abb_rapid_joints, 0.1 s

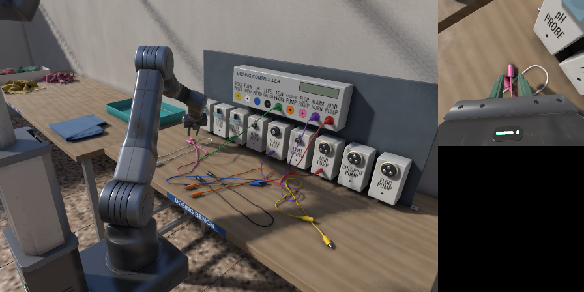R joints -35 47 66 21 42 -40, 625 384 54, 23 45 -86, 89 -46 0, 30. Torso joints 395. Base. Camera -241 -637 615, 65 63 -43, 70 -71 1
MoveAbsJ [-34.9,46.8,66.2,20.8,41.5,-40.0], vmax, fine, tool0;
g_MoveTo 30.1;
Set_torso [395.0];
Set_base [0.0,0.0,0.0];

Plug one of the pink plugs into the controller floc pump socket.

MoveAbsJ [-36.0,49.0,63.5,18.5,42.2,-36.6], vmax, fine, tool0;
g_MoveTo 24.1;
Set_base [-0.1,0.0,0.0];
